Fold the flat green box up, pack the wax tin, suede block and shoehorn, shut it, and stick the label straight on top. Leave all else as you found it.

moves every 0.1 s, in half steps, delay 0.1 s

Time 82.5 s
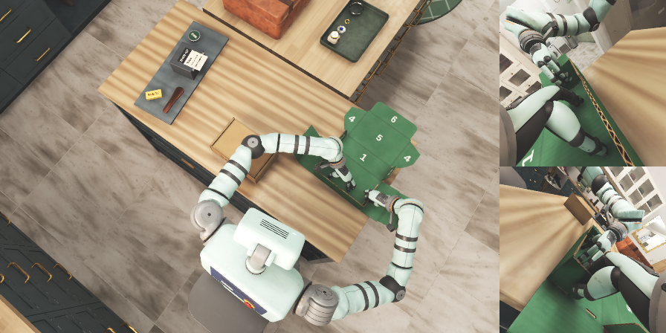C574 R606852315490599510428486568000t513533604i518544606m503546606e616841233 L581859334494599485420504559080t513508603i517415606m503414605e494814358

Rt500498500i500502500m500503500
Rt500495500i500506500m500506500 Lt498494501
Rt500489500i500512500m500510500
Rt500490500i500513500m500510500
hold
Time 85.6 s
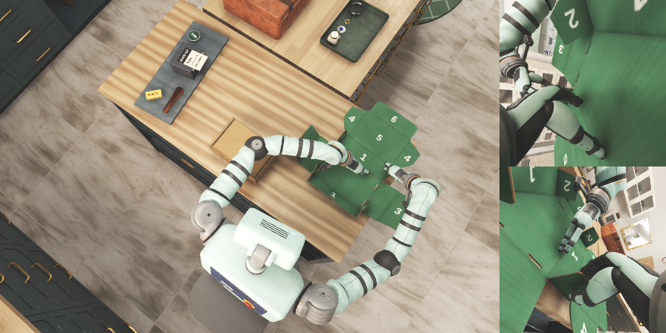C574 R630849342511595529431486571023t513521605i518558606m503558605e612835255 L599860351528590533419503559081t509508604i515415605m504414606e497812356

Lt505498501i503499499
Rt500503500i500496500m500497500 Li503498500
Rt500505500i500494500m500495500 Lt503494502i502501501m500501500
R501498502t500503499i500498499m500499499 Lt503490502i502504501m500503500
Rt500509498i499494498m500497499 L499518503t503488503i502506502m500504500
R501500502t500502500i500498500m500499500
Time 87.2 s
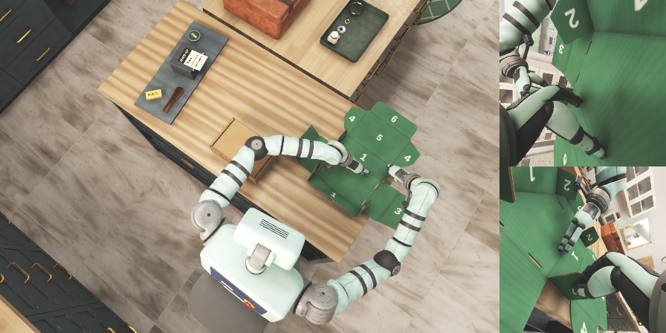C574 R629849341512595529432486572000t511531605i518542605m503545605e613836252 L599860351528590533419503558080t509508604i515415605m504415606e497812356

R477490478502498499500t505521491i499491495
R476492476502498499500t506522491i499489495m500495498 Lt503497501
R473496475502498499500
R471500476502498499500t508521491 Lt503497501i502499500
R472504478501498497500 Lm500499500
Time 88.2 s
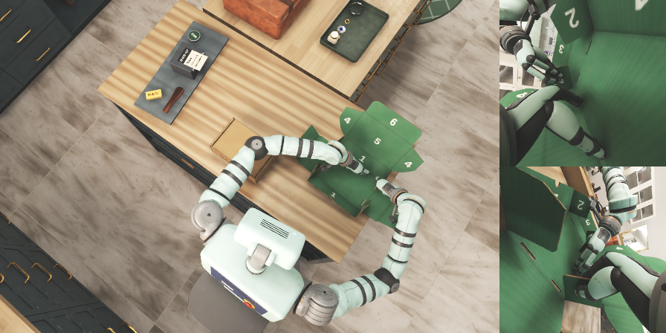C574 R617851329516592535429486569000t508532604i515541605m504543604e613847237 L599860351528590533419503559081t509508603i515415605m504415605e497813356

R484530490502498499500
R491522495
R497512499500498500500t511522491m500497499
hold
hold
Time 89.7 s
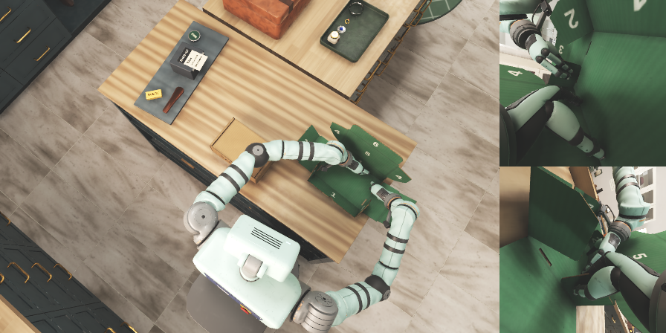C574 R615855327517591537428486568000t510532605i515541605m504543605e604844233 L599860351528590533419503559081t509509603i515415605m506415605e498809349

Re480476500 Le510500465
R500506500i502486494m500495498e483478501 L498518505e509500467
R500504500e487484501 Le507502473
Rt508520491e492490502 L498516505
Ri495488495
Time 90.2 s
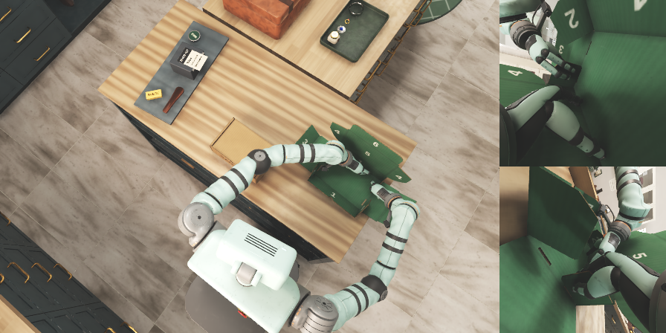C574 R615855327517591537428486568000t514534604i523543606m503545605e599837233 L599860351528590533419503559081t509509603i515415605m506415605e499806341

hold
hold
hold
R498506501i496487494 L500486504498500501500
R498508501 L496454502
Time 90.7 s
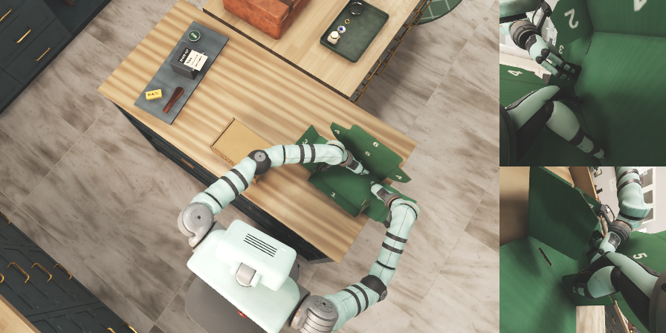C574 R615855327517591537428486568000t513534604i519544606m503545606e599837233 L599860351528590533419503559081t509508604i515414605m506414605e499805341

L487420486500500500500
Rt508519491i503484493 L473402470t501496500m499502500e469432538
L464402459t501496500i500503500m499504500e470424536
L460412450498496501500m500504500
L451442432499492503500i500502499m500503500
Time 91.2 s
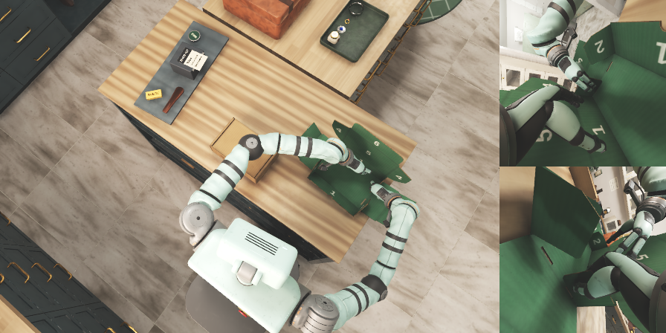C574 R615855327517591537428486568000t513535604i514544606m503545606e599837233 L594838345528590533419503559073t513503604i517417606m504417605e493791349

L443468418499488503500t500496501i500499500m500501500
Rt507519491 L438484412499486503500t500499500i500501500m500501500
L437494410500484504500
L438498407500484504500t500501500
Rt506518492 L441500408499484503500t500501500
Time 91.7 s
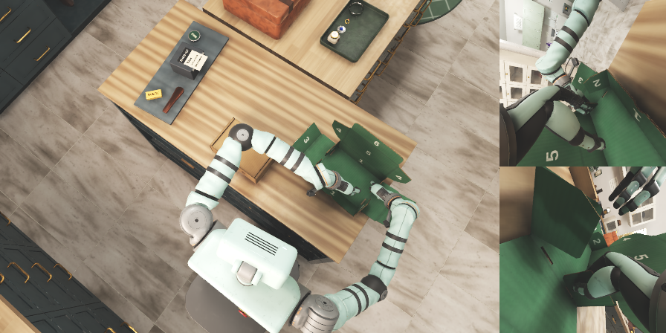C574 R615855327517591537428486568000t513535604i515544606m503545606e599837233 L578832323522590537412501548069t513501604i517419606m504419605e486776353

L446514419499484503500
L454532433500488504500
L473554460501494502500
L490570487
L499574503
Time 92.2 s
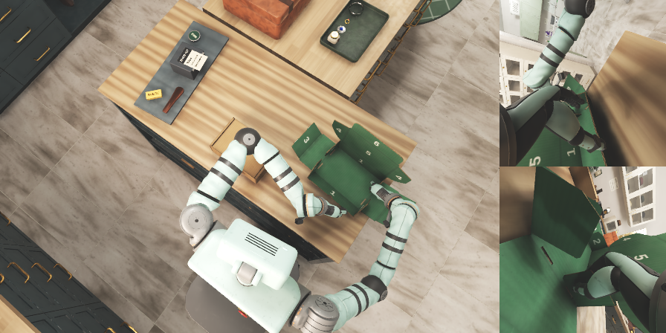C574 R615855327517591537428486568000t513535604i515544606m503545606e599837233 L567843306517590540408500539070t513502605i517419606m504419605e491783351

L504566509
L515530518
L521496526
Rt505518492m500494497 L522480529
L524478529
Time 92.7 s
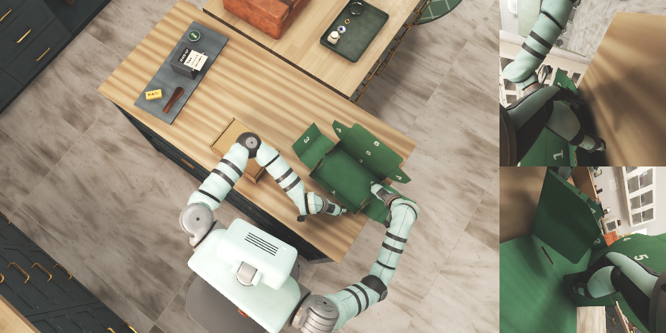C574 R615855327517591537428486568000t513535604i515545606m503545606e599837233 L571850311517590539408500539070t513502605i517419606m504419605e491788351

L526480532500498500500
L525486530
L515492519m498499500
hold
hold
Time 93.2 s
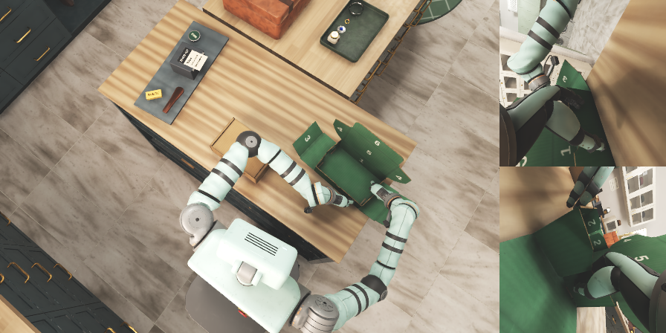C574 R615856327517591537428486568000t513535604i515545606m502545606e599837233 L577848317516590539408500538069t513502605i517419606m504421606e491785350

hold
R497506497507504492500t504518493i501483493m501495498 Lm498497499
R495508498518508485500
R494508496520508482500t504518492i500484493m501495497 Lm498496499
R494510496520508482500i498487495
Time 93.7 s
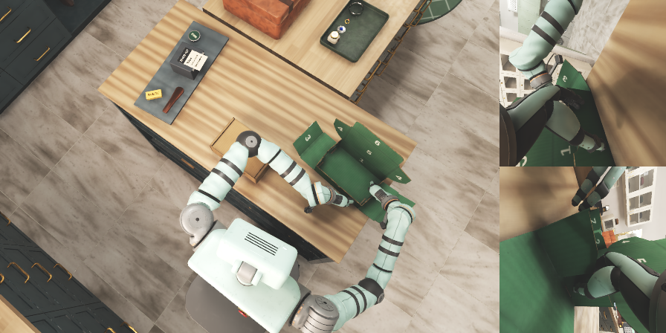C574 R615855327525586544430485570000t513534604i520544606m503545606e597840230 L577848317516590539408500538069t513502605i517419606m504421605e491785350

R492510497522508481500i497489495m501494497 Lm497496500
R493510499521508479500
R491510500520508482500 Lm498495500
R491510500519508483500
R496508500512506488500t506518493i497487495m501492496 Lm499496500
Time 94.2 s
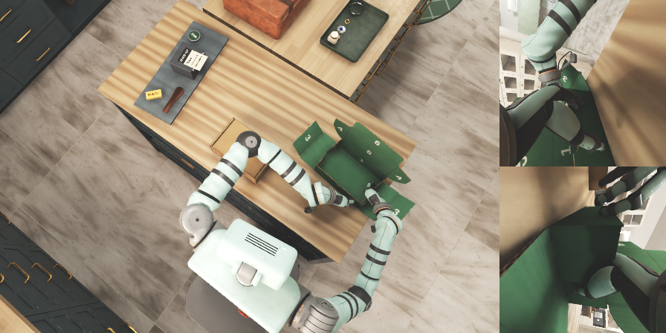C574 R614856327544569558433482572000t512535604i519544606m503546606e586850223 L577848317516590540408500538070t513502605i517419606m502418605e491785350

Rt503517493i497485494
hold
Lm500499500
hold
hold
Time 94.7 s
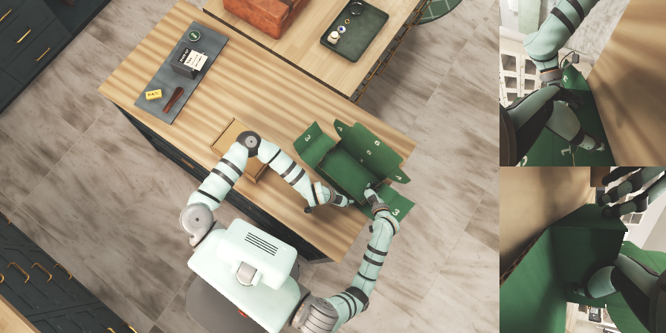C574 R614856327545569557434482573000t512533604i522542606m503545606e586851223 L577848317516590540408500538070t513502605i517419606m502418605e491785351

hold
Lm501500501e495520502
Le487556506
Le484580503
Lm500501500e483590497
Le485590487
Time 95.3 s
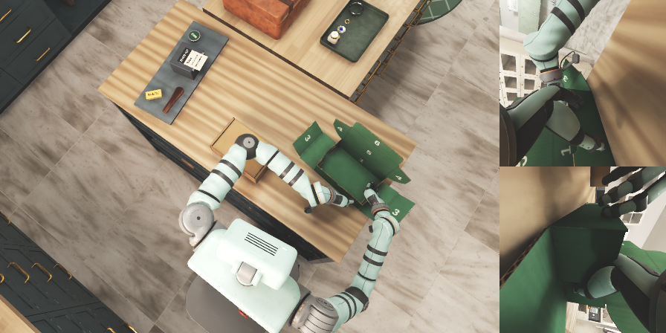C574 R614856327545569557434482573000t512533605i522542606m503545606e586851223 L577848317516591539408500538071t513502605i517419606m503418606e489796351

Le486584480
Le493552485
hold
hold
Lm500501500
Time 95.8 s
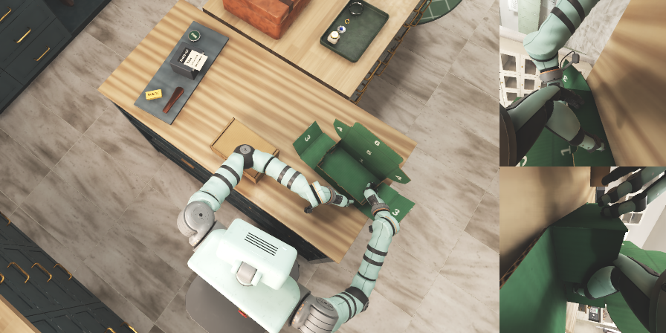C574 R614856327545569557434482573000t512533605i522542606m503545606e586851223 L577848317516590539408500538070t513502605i517419606m503418606e486812348

hold
L486492502498502501500t500496500i500503500m500503500
L453480508497504499500t500490500i500509500m500509500
L429470522495506498500t500488500i500511500m500511500
R496510500 L424470550490510498500t500489500i500510500m500511500
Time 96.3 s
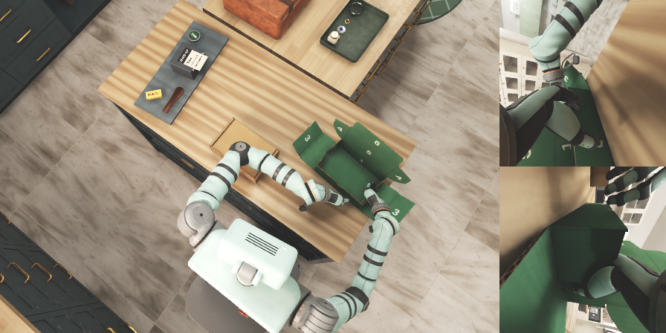C574 R614856327545569557434482573000t512533605i522542606m503545606e586851223 L568844319518591537409501541054t513494605i517427606m503427606e478811353

L427476571488512497500t500489500i500510500m500512500
L430476578486514498500t500490500i500511500m500512500
L431476580486514498500t500494499i500504499m500503499
L431476580486514498500t500501500i500502500m500502500
L434478581485514496500t500498500i500503500m500502500e407482503
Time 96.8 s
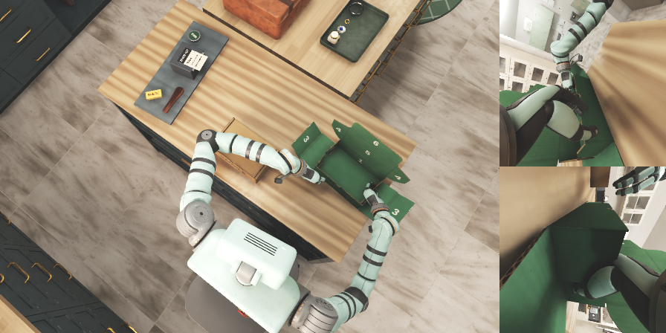C574 R614856327545569557434482573000t512533605i522542605m503545606e586851223 L550838338524594524414509550031t513482604i517439605m503438605e454806361

L439480583484514494500t500490498i500508499m500505499e421494496
L449486589483514492500t500499500i500502500m500502500
L468494598483512488500t499500500
L487500602482510484500t500503501
L505508603479510483500
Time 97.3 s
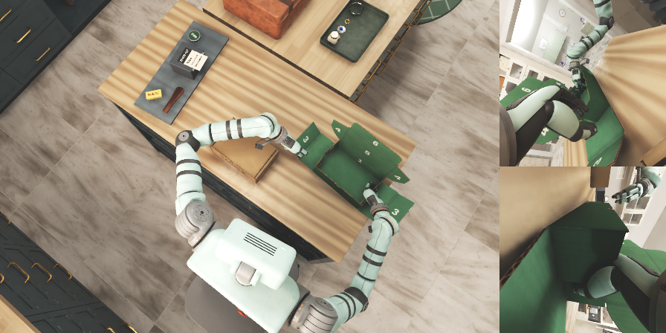C574 R613856327545568557434483573000t512533605i522542605m503545606e586851223 L537835366536593503424528558026t513480604i517441605m503441606e436807360

L516514603480508481500
L522518600480506481500
L525524579484506483500t500498500i500502500m500501500e603524490
L531536534491504491500t500493499i500505499m500503499e588530482
L535546495497502497500t500498500i500502500m500501500e562534476
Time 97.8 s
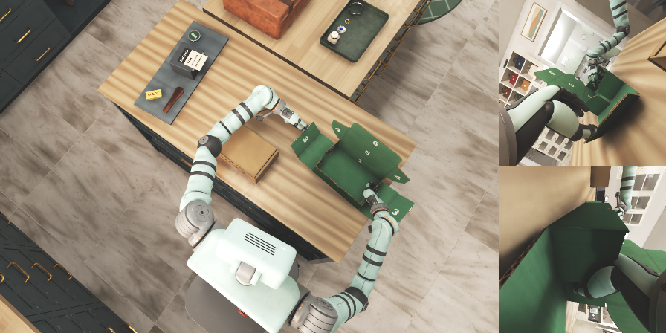C574 R613856327545568557434482573000t512533605i522542605m503545606e586851222 L543842388550585484434550556023t513478604i517443605m503442605e458816357

L533546476m500501500e538534478
L528536474e519524485
L516518486
hold
hold
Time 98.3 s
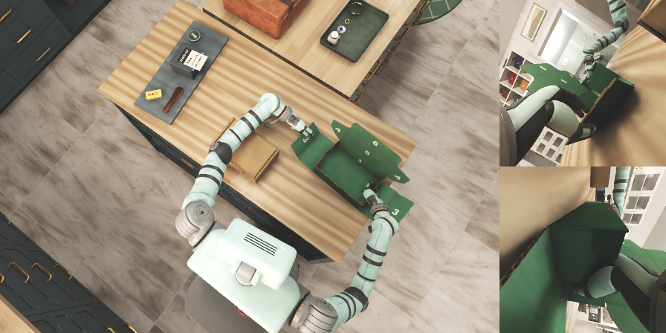C574 R613856327545568557434483573000t512533605i522542605m503545606e586851223 L548850384550585484434550557022t513478605i517443605m503443605e463821354

hold
hold
L499496498
L498496496
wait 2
L498498496499498498500t500499500i500502500m500502500
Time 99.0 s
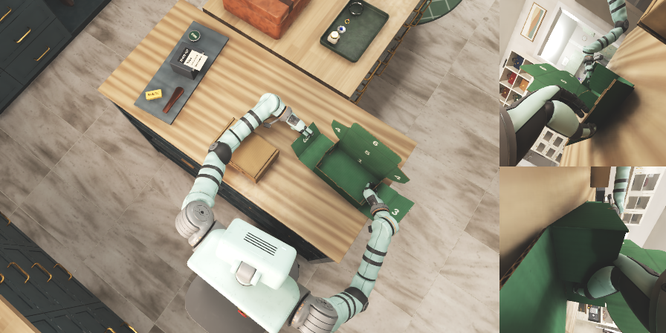C574 R613856327545568557434483573000t512533605i522542605m503545606e586851222 L548850383550585484434550556022t513478605i517443605m503443605e463821354

L495498494499496498500m500501500
L492498493500496500500t500494499i500504499m500502499
L492498493t500498500i500503500m500502500
L496498495500498500500i500502500m500501500
Lt500495499i500504499m500502500
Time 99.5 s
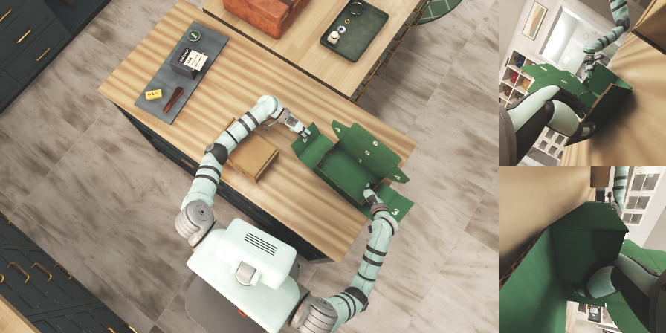C574 R613856327545568557434483573000t512533605i522542605m503545606e586851223 L546850382551585485433550555015t513474604i517447605m503445605e458824353

L501498497t499500500i500501500m500501500
Lt500496499i500503499m500502499
Lt501492498i500505499m500503499
Lt501488497i500508498m500504499
Lt501490497i500506498m500503499
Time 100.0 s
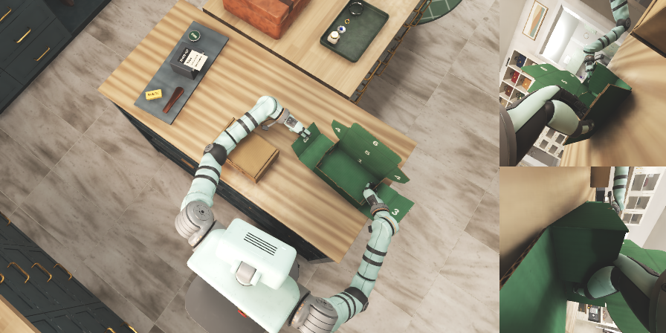C574 R613856327545568557434483573000t512533605i522542605m503545606e586851223 L546850382552584485433550554006t513469603i517452604m503448604e458824353

Lt501493497i500505498m500503499
Lt501494498
L503494497i500506498m500502500
L507480492502500505500
L512464488506500508500t501494498
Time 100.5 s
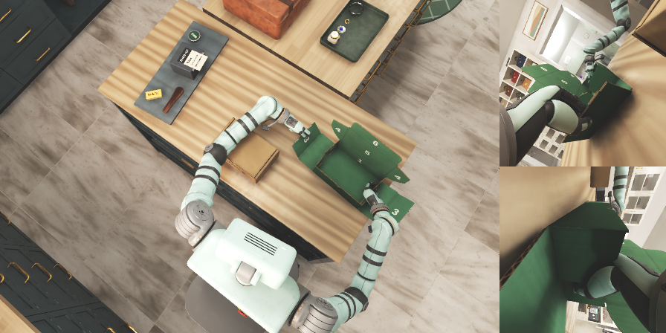C574 R613856327545568557434482573000t512533605i522542605m503545606e586851222 L546849382551585485432550554000t513466602i518454604m503452604e458824353

L516456486509500509500t501493498m500502500
L519456483509500509500i499506498
L521458479507500510500
L523462478507500510500t501492497i499507498m500502499
L525464478509500509500m500503499
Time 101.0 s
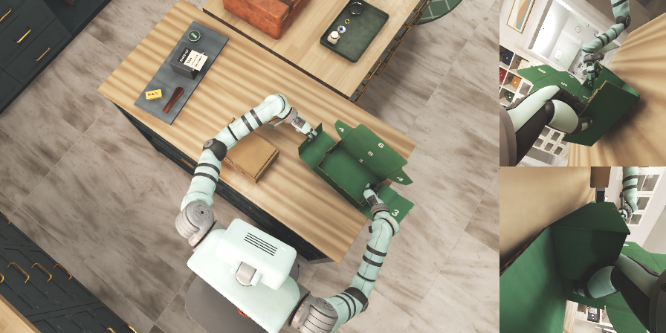C574 R614855327545568558434482573000t512533605i522542605m503544606e586851222 L551838377543590492428539558000t513465603i517455604m503452604e458818356

L528468474509500509500
L530470473506500508500
L531472472506502508500
L532478470507502510500
L534480469507500510500
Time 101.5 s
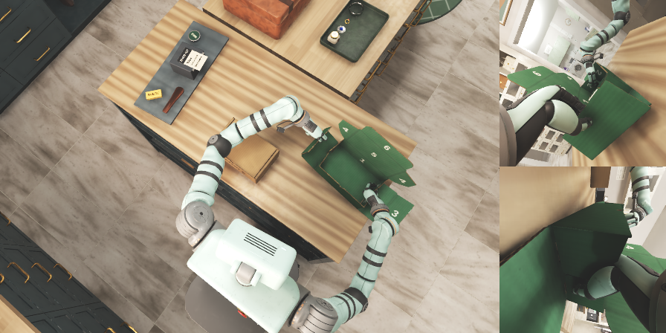C574 R614855327546567558434482573000t512532605i522541605m504543605e585851222 L558831371534594499425528561001t512466603i517455605m503452605e463811358

L536484468508500507500
L537488466508500507500
L537490466506500508500
Ri494489495 L534494469506500508500
L523498478504500505500
